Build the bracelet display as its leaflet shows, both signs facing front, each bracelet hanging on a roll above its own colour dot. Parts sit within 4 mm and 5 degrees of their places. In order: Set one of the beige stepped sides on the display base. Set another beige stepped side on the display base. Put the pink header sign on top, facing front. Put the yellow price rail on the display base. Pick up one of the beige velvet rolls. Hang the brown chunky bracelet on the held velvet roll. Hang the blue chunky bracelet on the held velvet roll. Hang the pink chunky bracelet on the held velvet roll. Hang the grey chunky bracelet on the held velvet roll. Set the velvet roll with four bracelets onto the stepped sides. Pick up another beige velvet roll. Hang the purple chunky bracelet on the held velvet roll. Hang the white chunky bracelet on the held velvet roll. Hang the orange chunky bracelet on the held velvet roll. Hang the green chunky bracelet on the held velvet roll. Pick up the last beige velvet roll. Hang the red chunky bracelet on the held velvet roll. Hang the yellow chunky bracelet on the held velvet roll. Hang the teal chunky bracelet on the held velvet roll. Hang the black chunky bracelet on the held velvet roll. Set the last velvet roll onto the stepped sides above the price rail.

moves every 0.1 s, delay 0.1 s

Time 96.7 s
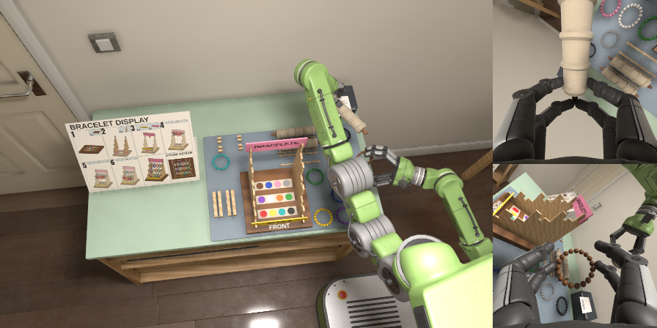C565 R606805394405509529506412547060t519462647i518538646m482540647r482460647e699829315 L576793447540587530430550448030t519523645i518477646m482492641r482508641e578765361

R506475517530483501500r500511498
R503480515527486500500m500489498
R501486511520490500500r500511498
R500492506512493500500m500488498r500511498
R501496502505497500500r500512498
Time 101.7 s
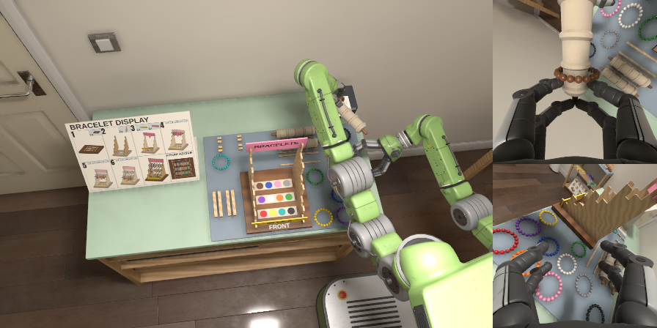C565 R604837399425556464437457564078t519453647i518547647m482547647r482453647e683812352 L576793447540587530430550448030t519523645i518477646m482492641r482509642e578765361

R476532468481495479500
R480527474484496482500
R485521480487497485500
R491514486491498490500
R495508491495499494500
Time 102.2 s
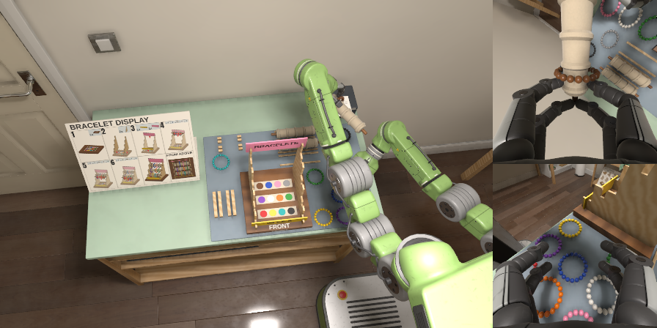C565 R595851387446562443425495566078t519453647i518547647m482547647r482453647e672806357 L575793447540587530430550448030t519523645i518477646m482492641r482509642e578765361

hold
R501500498500500499500
hold
R501499499
R501500499
R500506498
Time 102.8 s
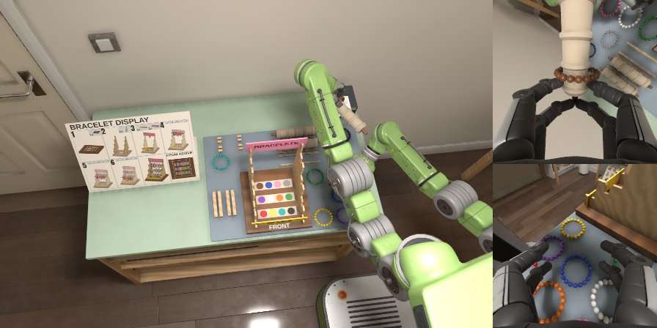C565 R594852386449563441425500566078t519453647i518547647m482547647r482453647e669804358 L576793447540587530430550448030t519523645i518477646m482492641r482509642e578765361

R500513498 Li501536482r501487495
R501517498
R501517499t500503500i500497500m500497500r500503500
R501515498t500505500i500495500m500495500r500505500
R501510499501500500500t500505500
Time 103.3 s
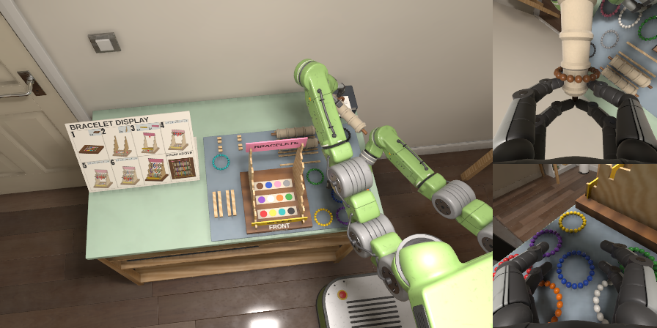C565 R594860385449563441425500566076t519454647i518546647m482546647r482454647e668805359 L576793447540587530430550448030t519523645i518477646m482492641r482508642e578765361

R502505499t500504500i500495500m500495500r500505500
Rt500504500i500495500m500495500r500505500
Rt500504500
Ri500497500r500505500
hold
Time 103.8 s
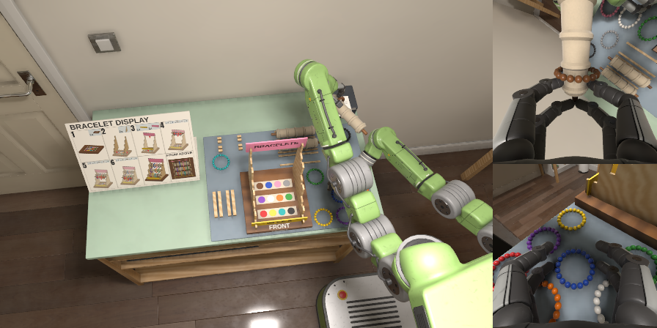C565 R593862385449563441425500566062t519461647i518539647m482543647r482456647e668805359 L576793446540587530430550448030t519523645i518477646m482492641r482508642e578765361

hold
R502501498
R502500498m500499500
R502499499t500502500i500497500m500497500r500503500
Rt500507499i500490499m500490499r500509499
Rt500512498i500483497m500482498r500517498
Rt500498500i500503500m500496500r500504500 Li501536482m501522484r501487494
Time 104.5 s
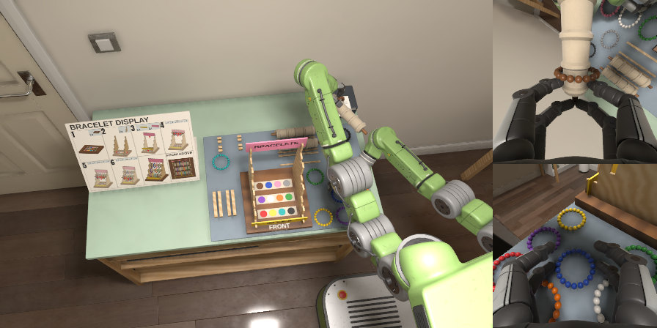C565 R594862386449563441425500566051t519466646i518533646m482541646r482459646e668805359 L576793447540587530430550448030t519523645i518477646m482492641r482508642e578765361

R502499498i500508501m500497500
hold
Rm500496500r500504500
R501495498m500495500r500505500
R501487498m500494500
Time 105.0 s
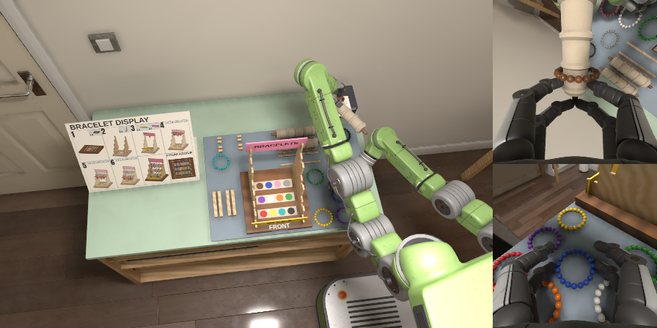C565 R594861386449563441425500566058t519462647i518537647m482541647r482459647e668805359 L576793447540587530430550448030t519523645i518477646m482492641r482509642e578765361

R502476498502501502500r500506500
R505465497507502506500m500493500
R510459495513503512500r500507500
R515456493520504518500r500508500
R519455493525505522500m500492499
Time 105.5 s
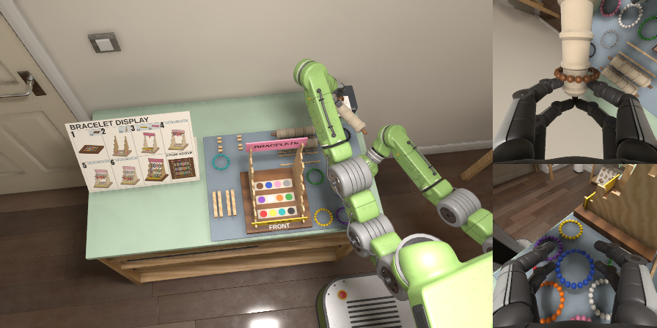C565 R595848385442564450427486567059t519462647i518538647m482540647r482459647e674809351 L575793447540587530430550448030t519523645i518477646m482492641r482509642e578765361

R521455495526504523500r500509499
R520455500526503523500
R519455505526503523500m500491499
R518456510526503524500r500510499
R515456515526502524500
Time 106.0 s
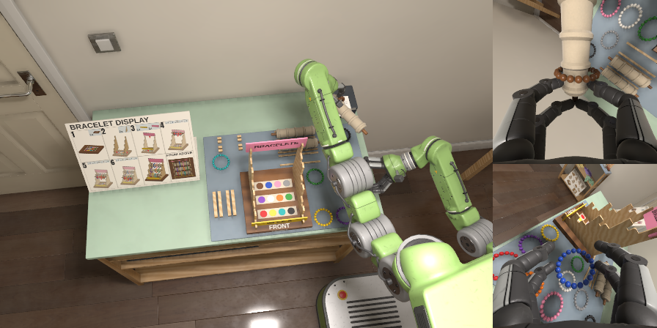C565 R605822386413548487452427549059t519462647i518538647m482540647r482460647e692822329 L576793447540587530430550448030t519523645i518477646m482492641r482509642e578765361

R511457520525502523500m500490499r500510498
R506459525524502523500r500511498
R502464526522501521500m500489498
R499470523518501518500
R499478518513501514500m500488498r500511498
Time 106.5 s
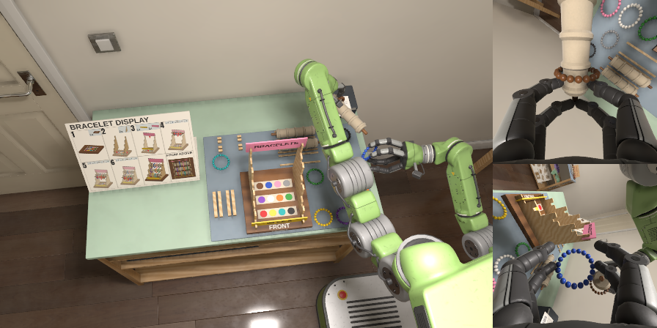C565 R608801396401516502485402515059t519462647i518538647m482540647r482460647e695825330 L576793447540587530430550448030t519523645i518477646m482492641r482509642e578765361

R500486512508501509500r500512499
R500492505505501505500m500488499
Rr500513499e497508507
R501498499m500487499
R501499499r500514498
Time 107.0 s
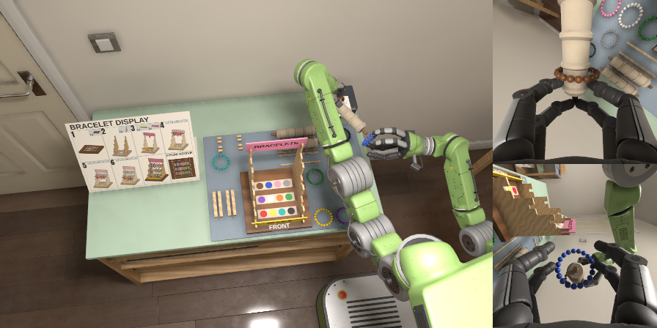C565 R608794402400501504500400500059t519462647i518538647m482540646r482460647e694826333 L576793447540587530430550448030t519523645i518477646m482492641r482509642e578765361

hold
Rm500486498
Rr500515498e498504505 Li501536482m501523483r501487495
R501500498m500485498
hold
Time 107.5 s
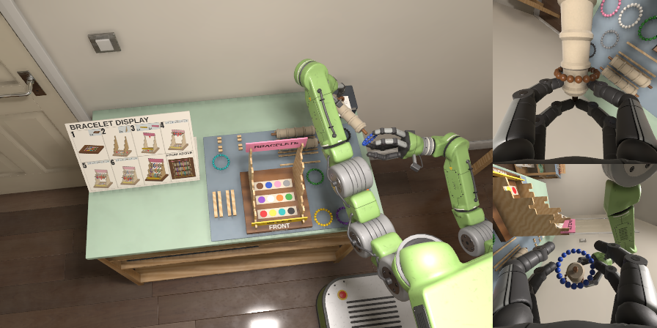C565 R608794402400501504500400501059t519462647i518538647m482540647r482460646e694827334 L576793447540587530430550448030t519523645i518477646m482492641r482509642e578765361

hold
Rm500484498r500516498
hold
R500499500
R495499506500499500500m500483498r500517498
R489500514499499500500
R483500523
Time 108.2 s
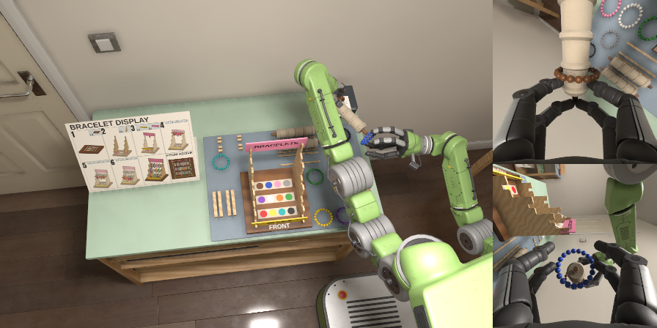C565 R605794405400501503500400501059t519462647i518538647m482540647r482460647e692825337 L576793447540587530430550448030t519523645i518477646m482492641r482509642e578765361

R479500529m500483498r500518498
R477500531500500500500m500482498
R477500531
R479499528m500482497r500519497
R482499525m500481497
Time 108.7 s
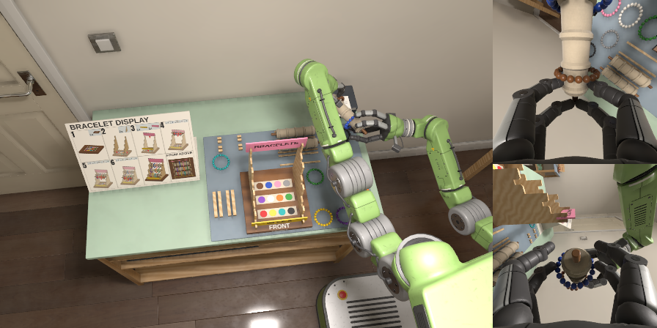C565 R594795420400500502500400502059t519462647i518538647m482540647r482460647e686819349 L576793447540587530430550448030t519523645i518477646m482492641r482509642e578765361

R486501519
R490503513t500497500i500504500m500484497r500517497
R495504507t500491500i500509500m500490499r500510499
R499504503t500486500i500514500m500498500r500503500
Rt500488500i500512500m500501500r500500501
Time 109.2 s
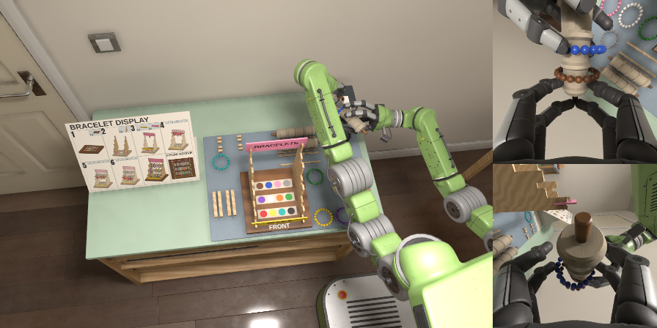C565 R588796429400500503500400502070t519457647i518543647m482540647r482460647e681813357 L576793447540587530430550448030t519523645i518477646m482492641r482509642e578765361

Rm500503500r500497500
Rm500504500r500495500
Rm500505501r500491500
Rm500505500r500490500
R501499499m500506500
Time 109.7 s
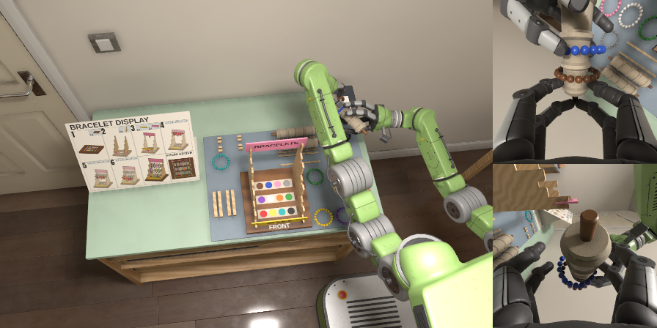C565 R588797429400501503500400502089t519447647i518552647m482547647r482452647e681813357 L576793447540587530430550448030t519523645i518477646m482493641r482509642e578765361

Rm500506499r500495499
hold
hold
R502498499
hold
hold
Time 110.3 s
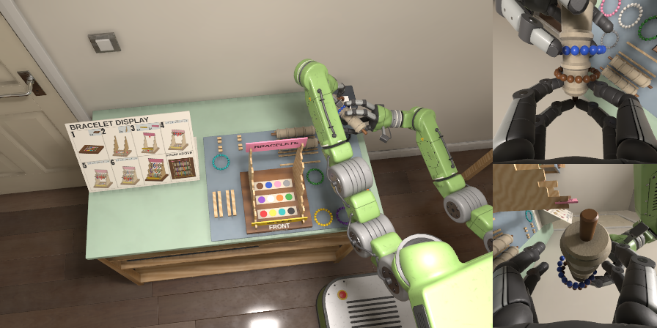C565 R588797429400501503500400502089t519447647i518552647m482553646r482447646e681813357 L576793447540587530430550448030t519523645i518477646m482493641r482509642e578765361

hold
R503499499 L501498498
R505499499 L501497498501500501500
R510499498 Li501535482m501523483r501487494
R516499498 Li501535482m501523483r501487494
R525499498 L502499498i501535482m501523483r501487494
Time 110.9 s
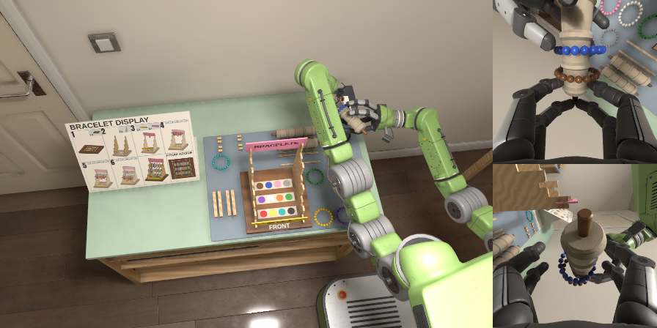C565 R591797429400501503499400502089t519447647i518552647m482553646r482447646e683814357 L575792447539587531430550449030t519523645i518477646m482493641r482509642e578766360

R533499498499500500500t500505500i500498500m500497500r500503500 Li501536482m501523483r501487494
R538503498495500498500i500495500m500495500r500505500 Li501536482m501523483r501487494
R540508497491499494500m500495500r500505500 Li501535482m501523483r501487494
R538516495484499489500t500502500i500495500m500495500r500505500 Li501535482m501523483r501487494
R534525493477499485500t500511500i500484500m500483500r500517500 Li501535482m501523483r501487494
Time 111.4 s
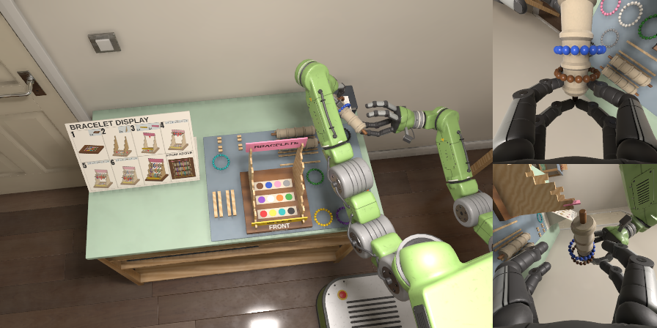C565 R610801428400510502491402515080t519452647i518548647m482548646r482452646e691817354 L576792447539587531430550449030t519523645i518477646m482493641r482509642e578766360

R526533490473499482500t500501500i500499500m500499500r500501500 Li501535482m501523483r501487494
R517538488472499480500t500498500i500503500m500503500r500497500 Li501535482m501523483r501487494
R508542485472499480500 Li501535482m501523483r501487495
R501544483472498479500 Li501535482m501523483r501487495
R494546481473498479500 Li501535482m501523483r501487494
